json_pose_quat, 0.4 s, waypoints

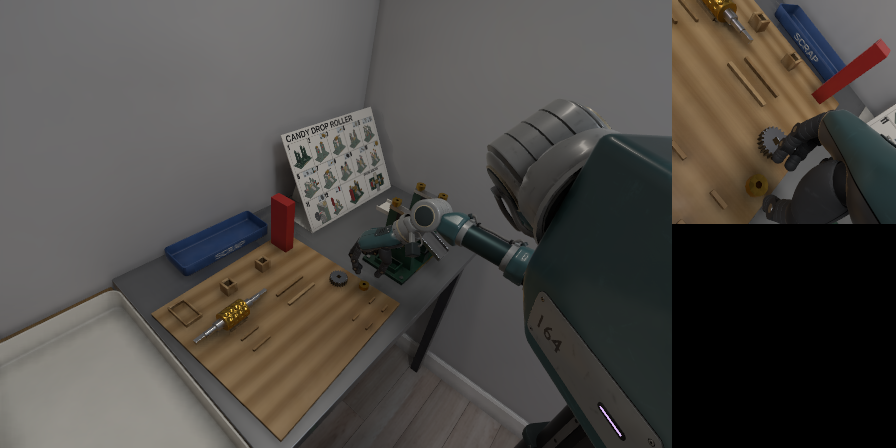R 113 -478 77, 0 0 -100, 89 -45 0, 32, tips 14 23 124, 24 69 125, 6 70 125, -10 41 58, -22 41 52. Base. Camera 351 146 703, -18 -78 -60, -98 14 11
{"arm": {"position": [0.113, -0.478, 0.077], "rotation": [0.001, 0.853, 0.523, 0.000], "gripper": 0.032, "thumb": [0.014, 0.023, 0.124], "index": [0.024, 0.069, 0.125], "middle": [0.006, 0.070, 0.125], "ring": [-0.010, 0.041, 0.058], "little": [-0.022, 0.041, 0.052]}, "base": [0.000, 0.000, 0.000]}

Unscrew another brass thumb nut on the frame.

{"arm": {"position": [0.086, -0.496, 0.175], "rotation": [0.000, 0.960, 0.281, 0.000], "gripper": 0.034, "thumb": [0.015, 0.022, 0.124], "index": [0.023, 0.071, 0.125], "middle": [0.007, 0.072, 0.125], "ring": [-0.010, 0.040, 0.064], "little": [-0.021, 0.040, 0.058]}}
